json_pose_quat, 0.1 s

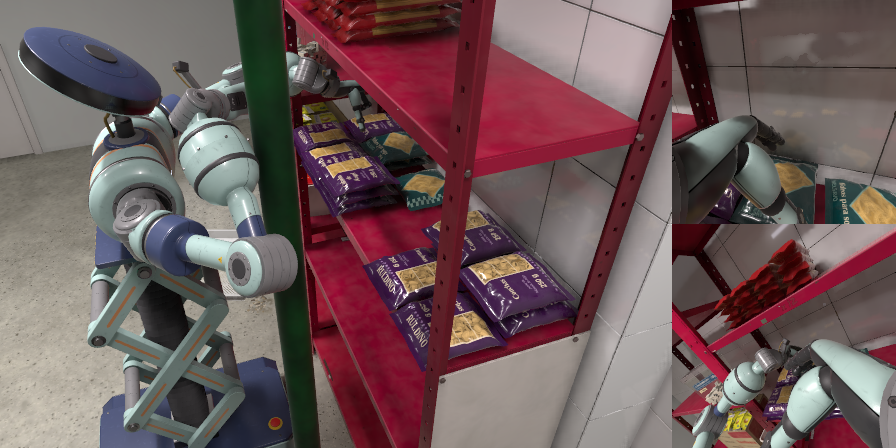R 299 -64 1337, 4 92 -40, 100 -2 6, 96, tips 15 -12 123, 21 106 124, 4 106 125, -13 107 122. L 667 60 1170, 42 -42 -81, -84 -51 -17, 96, tips 15 12 123, 24 -105 124, 6 -106 125, -10 -40 66. Camera 163 -1188 1792, 24 77 -59, 95 -31 -3
{"right": {"position": [0.299, -0.064, 1.337], "rotation": [0.366, -0.587, -0.596, -0.407], "gripper": 0.096, "thumb": [0.015, -0.012, 0.123], "index": [0.021, 0.106, 0.124], "middle": [0.004, 0.106, 0.125], "ring": [-0.013, 0.107, 0.122]}, "left": {"position": [0.667, 0.060, 1.170], "rotation": [0.076, 0.816, -0.487, 0.302], "gripper": 0.096, "thumb": [0.015, 0.012, 0.123], "index": [0.024, -0.105, 0.124], "middle": [0.006, -0.106, 0.125], "ring": [-0.010, -0.040, 0.066]}}

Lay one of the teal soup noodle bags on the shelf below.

{"right": {"position": [0.298, -0.064, 1.337]}, "left": {"position": [0.664, 0.062, 1.165], "rotation": [0.084, 0.826, -0.476, 0.291], "index": [0.023, -0.106, 0.124], "ring": [-0.010, -0.041, 0.066]}}
